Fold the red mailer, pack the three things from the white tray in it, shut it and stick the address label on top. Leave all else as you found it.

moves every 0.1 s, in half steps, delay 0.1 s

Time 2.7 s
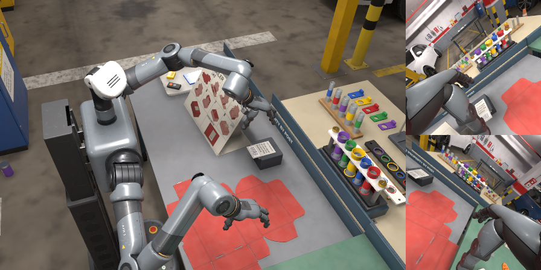C546 R528753405500600501595499533096t517487622i529606624m506607625r482607621e446768371 L548746506500600500405500467096t517513622i529394623m506393625r482393621e466708565

R498460501e500460500 L500460500e500460500
R498462501e498462501 L500462500e500460500
R500458500e500460500 L500458500e500458500
R500458500e500458500 L498458501e500458500
R500458500e500458500 L498458501e500460500
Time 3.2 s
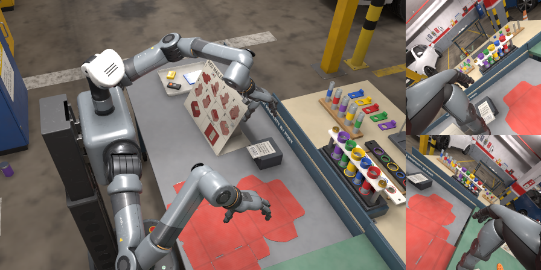C546 R528742405501600501595499533096t517487622i529606624m506607625r482607621e446756371 L549734506500600500405500467096t517513622i529394623m506393625r482393621e466697565

R500460500e500460500 L500458500e500460500
R500460500e500460500 L500460500e500460500
R498460501e500462500 L500462500e500460500
R498460501e500460500 L500460500e500462500
R500462500e500462500 L500460500e500462500
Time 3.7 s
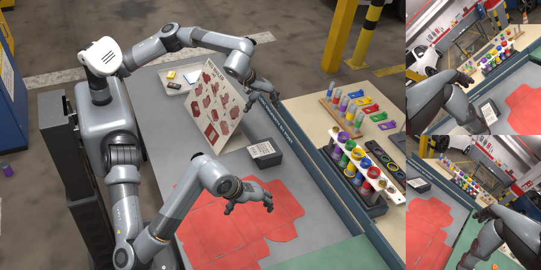C546 R528731405501600501595499533096t517487622i529606624m506607625r482607621e446746371 L549724506500600500405500467096t517513622i529394623m506393625r482393621e466686565

R500466500e498464501 L498466501e501464502
R500472500e494466501 L500474500e502464503
R501482502e494476501 L500482500e501474502
R500488500 L500488500
hold
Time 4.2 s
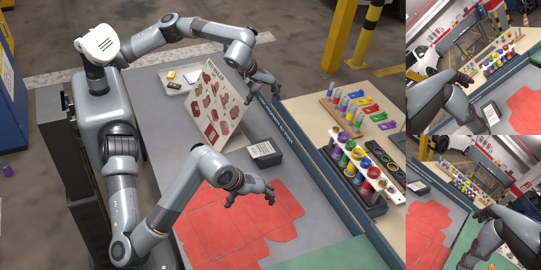C546 R528724405501600501595499533096t517487622i529606623m506607625r482607621e445739371 L548716506500600500405500467096t517513622i529394623m506393625r482393621e466679565

R500498500
hold
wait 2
Lm500504500
Lm500524498r501516502
Lm500550481r504543493
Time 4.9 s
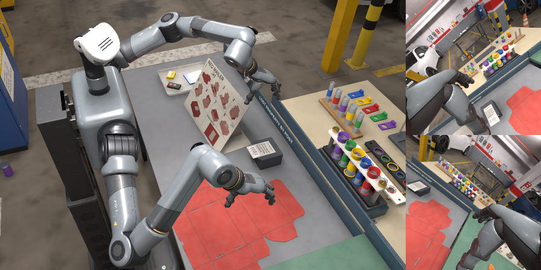C546 R528724405500600501595499533096t517487622i529606623m506607625r482607621e445739371 L549716506500600500405500467096t517513622i529394623m506396625r482393621e466679565

Li500501500m500556457r505562466
Lm500536457r503549449
Lm500514472
Lr500505479
Lm500501495r500501493
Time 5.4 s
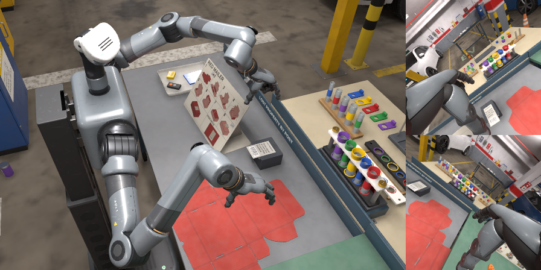C546 R528724405500600501595499533096t517487622i529606623m506607625r482607621e445739371 L549716506500600500405500467071t517513622i529395624m506455579r487460574e466679565

Lr500500495
Rm500496500
Rm500476498r501485501
Rm500450481r504457493
Ri500499500m500444457r505438466
